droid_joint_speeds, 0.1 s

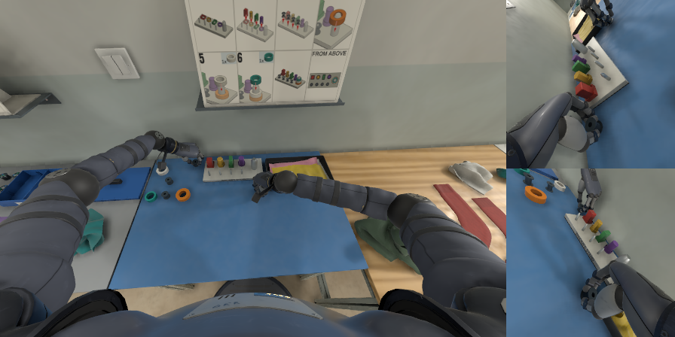R joints 50 32 -82 102 29 -55 45, 491 -32 25, 0 0 -100, 83 56 0, 14, tips 16 32 124, 24 56 125, 6 66 126, -10 40 60, -22 40 54. L joints 64 36 -83 45 121 -50 -95, 659 282 24, 23 5 -97, -21 98 0, 11, tips 15 -32 124, 24 -59 125, 7 -58 125, -10 -41 57, -22 -42 51. Torso joints 753. Base. Head 0 52. Camera 125 0 658, 62 0 -79, 0 -100 0

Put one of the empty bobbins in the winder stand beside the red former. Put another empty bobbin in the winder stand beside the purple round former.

[0.00, 0.00, 0.00, 0.00, 0.00, 0.00, 0.00, 0.74, 0.000, 0.000, 0.000, 0.000, 0.000, 0.000, 0.000, -0.014, -0.005, 0.000, 0.000, 0.012, 0.005, -0.005, 0.012, 0.00, 0.00, 0.00, 0.00, 0.00, 0.00, 0.00, 1.00, 0.000, 0.000, 0.000, 0.000, 0.000, 0.000, 0.000, 0.000, 0.000, 0.000, 0.000, 0.000, 0.000, 0.000, 0.000, 0.000, 0.000, 0.000, 0.00, 0.00, 0.00]
